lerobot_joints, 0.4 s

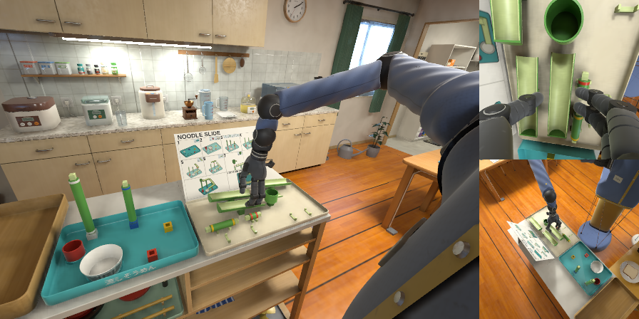R joints 108 64 -122 125 -64 -7 -12, 624 -365 86, 14 9 -99, -93 36 -10, 56, tips 0 -40 176, 15 38 178, -15 38 178. Torso joints 749. Base. Camera 173 191 595, 60 -67 -44, -73 -69 5
{"j1.pos": 108.2, "j2.pos": 64.1, "j3.pos": -122.1, "j4.pos": 124.8, "j5.pos": -64.0, "j6.pos": -6.6, "j7.pos": -11.8, "grip.pos": 37, "thumb_x.pos": 0.0, "thumb_y.pos": -39.8, "thumb_z.pos": 176.1, "index_x.pos": 15.2, "index_y.pos": 38.4, "index_z.pos": 177.9, "middle_x.pos": -15.2, "middle_y.pos": 38.4, "middle_z.pos": 178.2, "t1.pos": 749.4, "forward.pos": 0.0, "left.pos": 0.0, "turn_left.pos": 0.0}

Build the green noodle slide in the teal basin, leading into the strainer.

{"j1.pos": 106.2, "j2.pos": 65.6, "j3.pos": -124.2, "j4.pos": 123.6, "j5.pos": -61.3, "j6.pos": -8.7, "j7.pos": -15.0, "grip.pos": 36, "thumb_x.pos": 0.0, "thumb_y.pos": -39.8, "thumb_z.pos": 176.0, "index_x.pos": 15.2, "index_y.pos": 38.4, "index_z.pos": 177.9, "middle_x.pos": -15.2, "middle_y.pos": 38.4, "middle_z.pos": 178.1, "t1.pos": 750.1, "forward.pos": 0.0, "left.pos": 0.0, "turn_left.pos": 0.0}
